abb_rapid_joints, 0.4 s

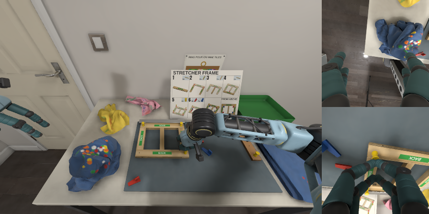R joints 68 58 -79 132 64 -86 -20, 403 -162 874, 25 4 -97, -5 100 3, 0, tips 19 -4 129, 19 6 130, -19 5 131, -19 -5 131. L joints 118 77 -91 107 -76 113 -58, 397 373 1083, 0 0 -100, 0 -100 0, 112, tips 19 66 131, 19 -66 131, -19 -66 131, -19 66 131. Torso joints 650. Base. Camera 133 -10 1358, 74 -11 -66, -14 -99 0
T_ROB_R: MoveAbsJ [68.4,57.8,-78.5,131.7,63.8,-85.8,-19.8], vmax, fine, tool0;
T_ROB_R: g_MoveTo 0.0;
T_ROB_R: Set_thumb [18.7,-4.0,129.4];
T_ROB_R: Set_index [18.6,5.7,130.3];
T_ROB_R: Set_middle [-18.6,4.8,131.4];
T_ROB_R: Set_ring [-18.6,-5.0,131.3];
T_ROB_L: MoveAbsJ [117.6,77.2,-90.9,106.8,-75.9,113.0,-57.6], vmax, fine, tool0;
T_ROB_L: g_MoveTo 111.7;
T_ROB_L: Set_thumb [18.6,66.1,131.0];
T_ROB_L: Set_index [18.6,-66.1,131.0];
T_ROB_L: Set_middle [-18.6,-66.1,131.0];
T_ROB_L: Set_ring [-18.6,66.1,131.0];
Set_torso [650.0];
Set_base [0.0,0.0,0.0];

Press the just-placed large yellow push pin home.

T_ROB_R: MoveAbsJ [67.4,57.9,-79.5,130.9,62.1,-84.6,-20.2], vmax, fine, tool0;
T_ROB_R: Set_thumb [18.7,31.0,97.4];
T_ROB_R: Set_index [18.6,-42.1,74.6];
T_ROB_R: Set_middle [-18.6,-43.2,70.4];
T_ROB_R: Set_ring [-18.6,43.0,70.3];
T_ROB_L: MoveAbsJ [117.5,76.7,-91.0,106.2,-75.9,113.0,-57.6], vmax, fine, tool0;
Set_torso [649.2];
